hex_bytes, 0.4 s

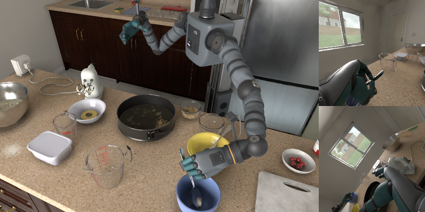R -118 380 1102, 41 10 -91, -91 16 -39, 96, tips 15 -12 123, 21 106 124, 4 106 125, -13 107 122, -28 104 102. L 76 580 474, -60 72 35, 73 33 59, 0, tips 18 -37 106, 19 -53 108, 7 -44 71, -10 -41 62, -21 -40 56. Camera 688, 0 60 80, 100 0 0

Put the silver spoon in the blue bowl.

8008008018008008000008008008008008008008008008008008008008008008007E381381D8007E880BFED800800800800800800800800800800800800800800800
